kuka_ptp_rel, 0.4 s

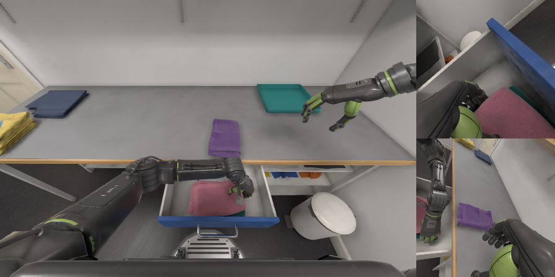R joints 80 80 -55 105 112 -81 -27, 411 -338 1071, 0 1 -100, 58 82 1, 57, tips 15 11 124, 21 83 125, 4 83 125, -12 83 122, -27 85 109. L joints 54 0 -91 82 56 -64 -6, 329 -138 701, 0 28 -96, -1 96 28, 63, tips 15 -8 125, 21 -85 125, 4 -85 125, -13 -86 122, -28 -88 109. Torso joints 387. Base. Head 0 49. Camera 100 -3 1353, 66 0 -75, 0 -100 0

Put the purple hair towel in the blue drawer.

R: GRIP(57.1)
L: PTP_REL {A1 -0.57, A2 0.08, A3 0.74, A4 0.09, A5 0.00, A6 1.85, A7 -0.54}
L: GRIP(62.9)
